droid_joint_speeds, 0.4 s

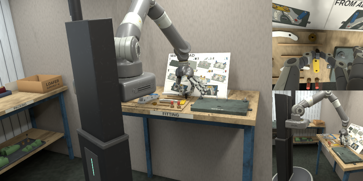R joints -35 50 -25 99 16 42 53, 609 138 51, 2 -6 -100, 39 -92 6, 8, tips 0 -17 175, 30 114 165, 0 14 177, -30 115 165. Torso joints 852. Base. Camera -561 -864 523, 59 76 -27, 77 -63 -9

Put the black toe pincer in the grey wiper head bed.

[0.10, -0.20, 0.02, 0.11, -0.15, 0.03, -0.30, 1.00, 0.000, 0.000, 0.000, 0.000, -0.024, 0.015, 0.000, 0.000, 0.000, 0.000, -0.023, 0.014, 0.000, 0.000, 0.000, 0.000]
